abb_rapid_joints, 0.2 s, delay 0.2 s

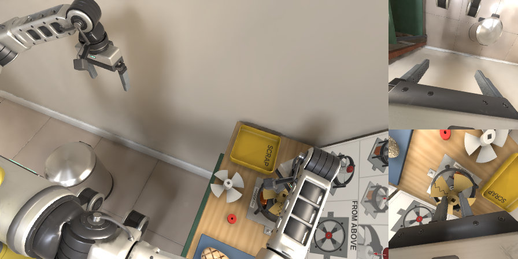R joints 39 85 -29 81 -95 100 -144, 366 -571 101, 0 0 -100, 68 73 0, 27. L joints 100 14 -74 83 -82 110 -108, 439 24 226, 0 0 -100, 0 100 0, 110. Torso joints 235. Base. Camera 73 -409 749, 50 20 -84, 41 -91 2
T_ROB_R: MoveAbsJ [39.5,85.2,-29.0,80.9,-95.3,99.7,-144.0], vmax, fine, tool0;
T_ROB_R: g_MoveTo 26.7;
T_ROB_L: MoveAbsJ [100.1,14.1,-73.6,83.5,-81.9,109.6,-107.8], vmax, fine, tool0;
T_ROB_L: g_MoveTo 110.0;
Set_torso [234.6];
Set_base [0.0,0.0,0.0];

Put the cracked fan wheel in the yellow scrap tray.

T_ROB_R: MoveAbsJ [54.0,74.0,-30.0,76.9,-105.7,111.7,-142.4], vmax, fine, tool0;
T_ROB_R: g_MoveTo 0.0;
